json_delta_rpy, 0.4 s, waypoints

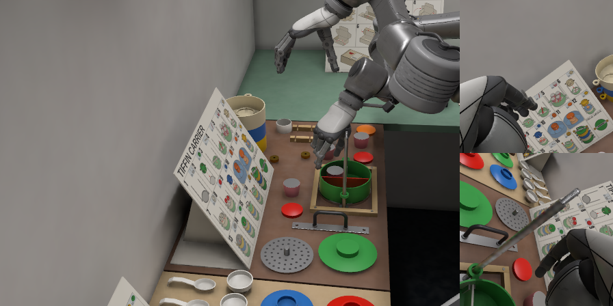R 601 32 121, 16 -10 -98, 60 80 2, 40, tips 12 12 134, 17 90 135, 7 47 80, -11 43 71. L 649 63 396, 0 0 -100, -100 0 0, 104, tips 9 10 133, 25 -112 135, 6 -113 135, -11 -113 131. Base. Camera 539 1319 950, 21 -82 -53, -98 -20 -7

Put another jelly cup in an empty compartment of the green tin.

{"right": {"position": {"x": 59.3, "y": 13.8, "z": -12.6}, "rotation": {"roll": 6.0, "pitch": 8.0, "yaw": 14.5}, "thumb": {"thumb_x": 0.3, "thumb_y": -0.2, "thumb_z": 0.0}, "index": {"index_x": 0.0, "index_y": 0.2, "index_z": 0.0}, "middle": {"middle_x": 0.0, "middle_y": 0.2, "middle_z": -0.4}, "ring": {"ring_x": 0.0, "ring_y": 0.0, "ring_z": 0.1}}, "left": {"position": {"x": 0.3, "y": -0.1, "z": -0.1}}}
